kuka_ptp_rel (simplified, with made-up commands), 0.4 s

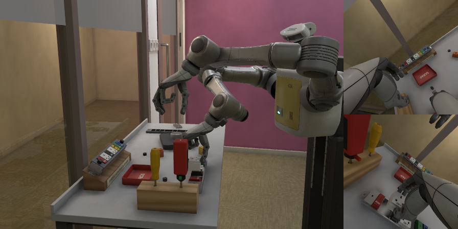R joints 105 4 -93 85 70 -87 123, 599 220 897, 0 -1 -100, 95 -32 0, 40, tips 14 23 134, 26 79 135, 7 79 135, -11 47 60. L joints 103 76 -87 110 88 -58 42, 684 251 1093, 0 0 -100, -95 33 0, 54, tips 13 -16 134, 25 -86 135, 7 -86 136, -11 -43 71. Torso joints 620. Base. Camera 879 1396 1325, -16 -96 -21, -99 17 -2

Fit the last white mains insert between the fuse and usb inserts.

R: PTP_REL {A1 -0.61, A2 -1.97, A3 -0.21, A4 -2.13, A5 -0.13, A6 -0.20, A7 0.91}
R: GRIP(24.6)
R: SET_thumb({thumb_x 0.0, thumb_y -1.0, thumb_z 0.0})
L: PTP_REL {A1 -0.01, A2 0.07, A3 0.01, A4 0.03, A5 0.02, A6 0.02, A7 -0.03}
L: GRIP(54.7)
